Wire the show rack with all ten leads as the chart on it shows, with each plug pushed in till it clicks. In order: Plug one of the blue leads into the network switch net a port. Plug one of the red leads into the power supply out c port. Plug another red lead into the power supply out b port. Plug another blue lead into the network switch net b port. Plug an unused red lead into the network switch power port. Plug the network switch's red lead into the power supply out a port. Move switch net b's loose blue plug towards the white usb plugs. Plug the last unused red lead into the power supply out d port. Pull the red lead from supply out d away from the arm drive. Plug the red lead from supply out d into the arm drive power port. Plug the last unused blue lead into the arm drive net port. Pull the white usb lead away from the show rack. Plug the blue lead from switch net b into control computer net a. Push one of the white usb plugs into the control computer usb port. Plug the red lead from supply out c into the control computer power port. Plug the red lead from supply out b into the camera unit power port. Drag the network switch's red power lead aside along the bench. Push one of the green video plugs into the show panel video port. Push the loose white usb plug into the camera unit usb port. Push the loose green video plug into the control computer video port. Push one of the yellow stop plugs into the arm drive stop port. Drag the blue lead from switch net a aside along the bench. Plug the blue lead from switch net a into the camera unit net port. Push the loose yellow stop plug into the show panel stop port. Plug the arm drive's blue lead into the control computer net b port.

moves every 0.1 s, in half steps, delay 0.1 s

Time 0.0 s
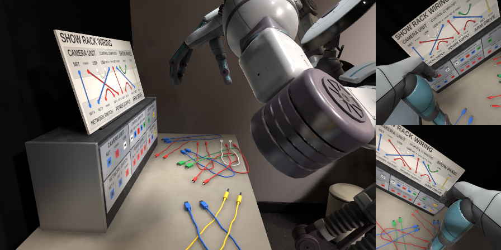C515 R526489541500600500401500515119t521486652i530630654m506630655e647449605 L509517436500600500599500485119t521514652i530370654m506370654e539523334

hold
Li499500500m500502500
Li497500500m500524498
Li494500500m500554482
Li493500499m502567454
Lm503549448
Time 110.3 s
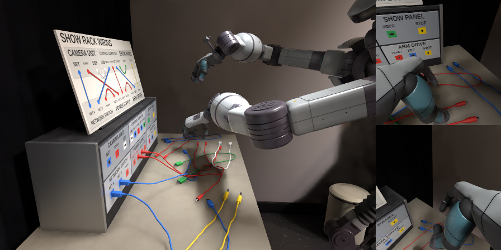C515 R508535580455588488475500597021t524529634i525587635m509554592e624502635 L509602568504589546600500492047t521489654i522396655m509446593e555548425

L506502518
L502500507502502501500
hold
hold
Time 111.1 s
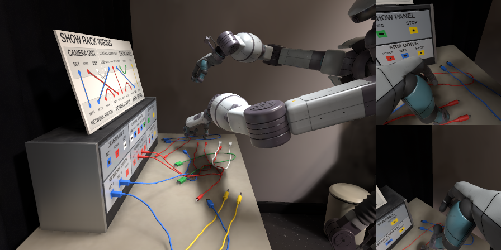C515 R508535580455588488475500597021t524529634i525587635m509554592e624502635 L510603572505588547599501489047t521489654i522396655m509446593e556548429

L483526525497492500500
L482532526
L485536522
L498534516500500500500e505512522
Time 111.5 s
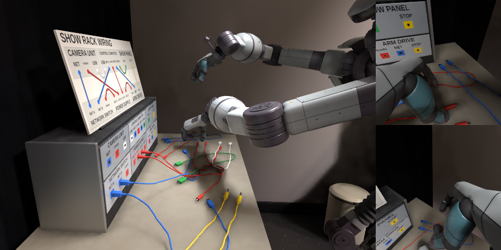C515 R508535580455588488475500597021t524529634i525587635m509554592e624502635 L506609577504589545600500492047t521489654i522396655m509446593e557550436

L514532511
L531518509
L542508508
L535500507
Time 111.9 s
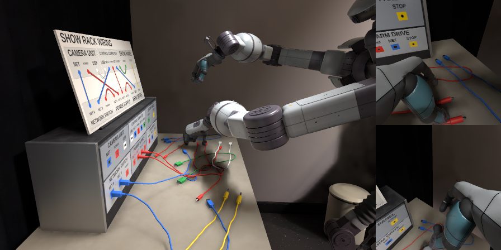C515 R508535580455588488475500597021t524529634i525587635m509554592e624502635 L512614579504589546600500492047t521489654i522396655m509446593e558554439

L522500505
L512500502e499494502
hold
hold
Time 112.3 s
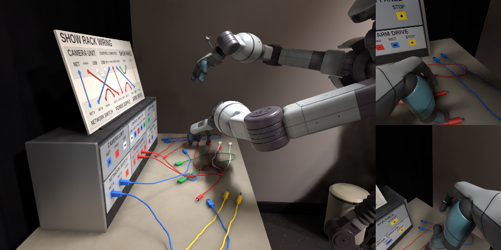C515 R508535580455588488475500597021t524529634i525587635m509554592e624502635 L515614580504589545600500492047t521489654i522396655m509446593e559555439

hold
hold
hold
hold
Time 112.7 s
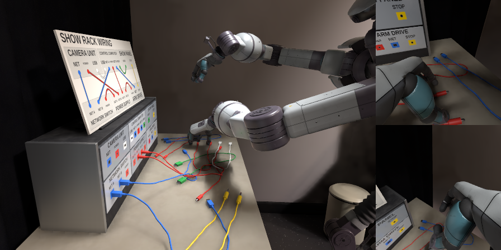C515 R508535580455588488475500597021t524529634i525587635m509554592e624502635 L515614580504589545600500492047t521489654i522396655m509446593e559554439

hold
hold
hold
L499500502t501499499i500501497
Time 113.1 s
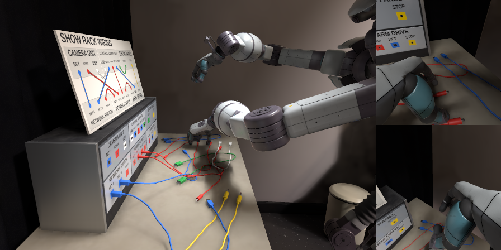C515 R508535580455588488475500597021t524529634i525587635m509554592e624502635 L515614580504589545600500492047t521489654i522396655m509446593e559554439

L496500505t501495493i500505491
L495502506t502491485i501508486
L493504505t502490481i503509484
L495508503t502492486i503509489
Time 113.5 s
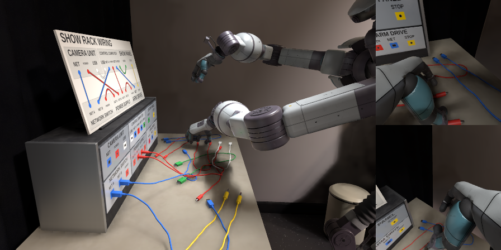C515 R508535580455588488475500597021t524529634i525587635m509554592e624502635 L514614581504589545600500492035t523480644i523404643m509446593e559554440

L495510503t501492493i502509494
L495512503t500492498i501510499
L496514505t500491500i501505500
L499514504t500494500i501504500
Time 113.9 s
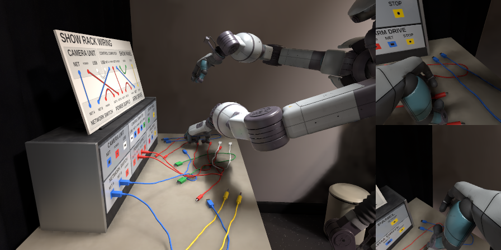C515 R508535580455588488475500597021t524529634i525587635m509554592e624502635 L513616582504589545600500492019t524471633i525416635m509446593e559555441

L500514500t500499500i500502500
L500510500t500500499
L500508500t500499500
L500506500t500501500i500502500
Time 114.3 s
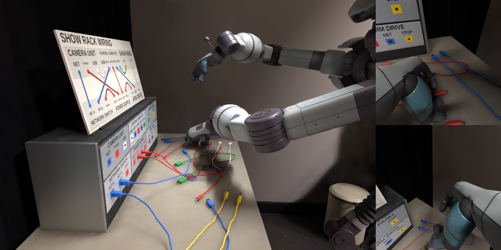C515 R508535580455588488475500597021t524529634i525587635m509554592e624502635 L513619582504589545600500492015t524467633i526418635m509446593e560557442

Lt501497499i501505498m500500497
Lt500500501i500501500m499500500
Lt500497499i500502499m500500499
Lt500494499i501504499m500500497
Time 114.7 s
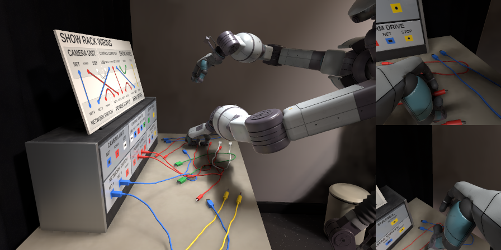C515 R508535580455588488475500597021t524529634i525587635m509554592e624502635 L513620582504589545600500492011t525465633i526421635m508446592e560557442

Lt500491497i501508497
Lt500492497i501508497m500500496
Lt500494498i501506498m500500496
Lt501495499i501504499m500500496
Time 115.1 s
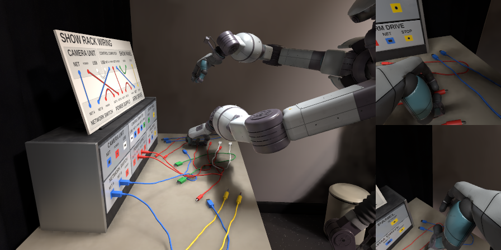C515 R508535580455588488475500597021t524529634i525587635m509554592e624502635 L513620582504589545600500492000t525457630i527429632m509446588e560557442

Li501505499m500500496
Lt501494499i501506499m500500496
Lt500494498i501507498m500500496
Lt500493498i501507498m500500496
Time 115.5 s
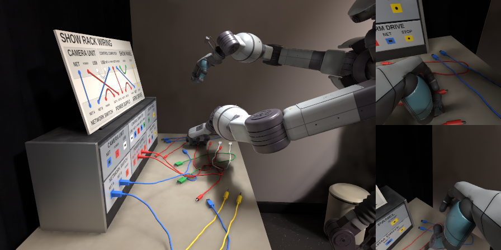C515 R508535580455588488475500597021t524529634i525587635m509554592e624502635 L513620582504589545600500492000t525456631i528429634m509445582e560557442

Lt500492498i501508497m500499497
hold
Li501509496
hold
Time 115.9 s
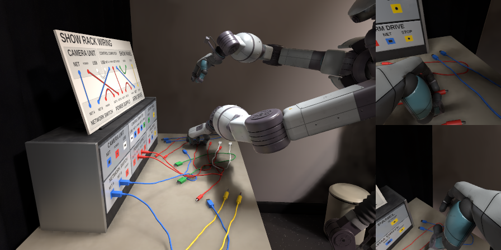C515 R508535580455588488475500597021t524529634i525587635m509554592e624502635 L513619582504589545600500492000t525455632i527430635m509444579e560557442

L500500500
L500498500
L500488500
L500472500e491480498
L498448493e485466490
L493422479e480456474
